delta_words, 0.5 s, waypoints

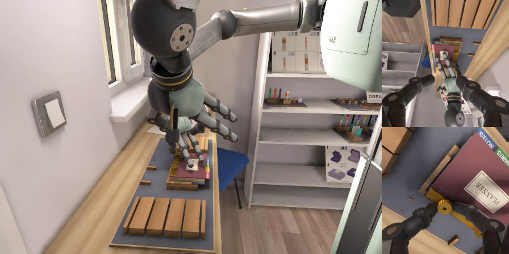R -46 382 693, -1 100 -1, 64 0 -77, 20, tips 0 -20 144, 23 97 134, 0 17 145, -23 98 133. L -19 183 429, 5 82 57, -100 0 10, 30, tips 0 25 145, 23 -103 129, 0 -23 146, -23 -102 129. Base. Camera 455, 0 38 92, 100 0 0

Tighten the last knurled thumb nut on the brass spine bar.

R near 1 tipaway 1 ccw 47 open 5t500499500i500505496m500504501r500504496 L right 0 open 1t500500500i500500500m500500500r500500500 B500500500
